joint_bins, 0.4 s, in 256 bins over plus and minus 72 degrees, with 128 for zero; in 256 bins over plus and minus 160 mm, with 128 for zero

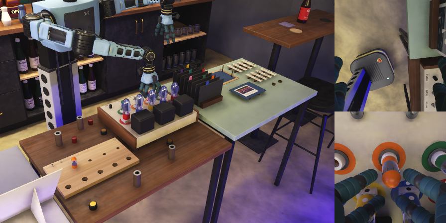R joints 87 -5 -107 56 91 -70 -13, 538 64 122, 12 2 -99, 25 97 5, 30, tips 18 -23 130, 19 23 131, -19 14 128, -19 -15 128. L joints 101 90 -85 117 -83 104 6, 372 400 305, 0 0 -100, 93 -37 0, 112, tips 19 66 131, 19 -66 131, -19 -66 131, -19 66 131. Torso joints 733. Base. Camera 1388 -1096 952, -45 71 -54, 82 57 7

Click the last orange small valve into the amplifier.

143 142 131 156 133 121 139 78 128 130 128 128 127 128 128 131 129 128 125 129 128 128 128 128 128 128 128 255 128 128 128 128 128 128 128 128 128 128 128 128 128 128 128 128
